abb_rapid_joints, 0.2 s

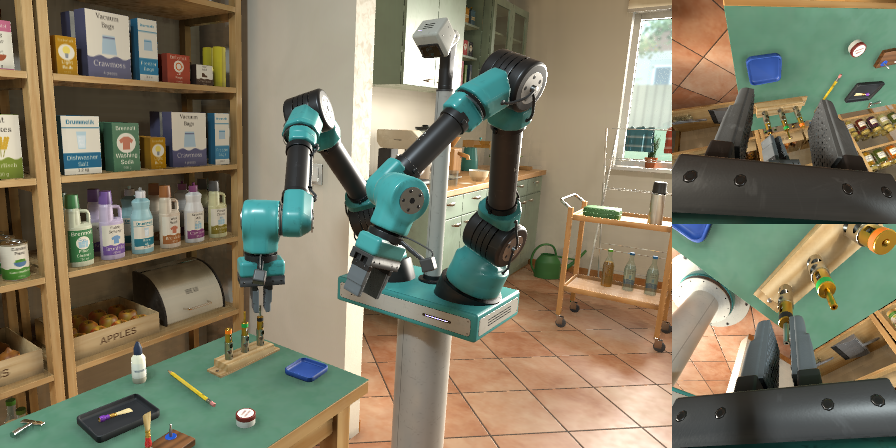R joints -23 48 95 -25 48 164, 648 -33 114, 0 0 -100, 85 -53 0, 14. L joints -9 25 115 -25 25 -65, 607 213 200, 31 -20 -93, 95 0 32, 50. Camera 1364 788 518, -74 -64 -20, -65 76 3
T_ROB_R: MoveAbsJ [-23.1,48.3,94.7,-25.1,48.2,164.0], vmax, fine, tool0;
T_ROB_R: g_MoveTo 13.6;
T_ROB_L: MoveAbsJ [-9.0,24.6,115.3,-25.0,25.2,-64.8], vmax, fine, tool0;
T_ROB_L: g_MoveTo 50.3;

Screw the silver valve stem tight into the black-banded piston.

T_ROB_R: MoveAbsJ [-23.1,48.3,94.6,-25.1,48.3,163.6], vmax, fine, tool0;
T_ROB_R: g_MoveTo 18.9;
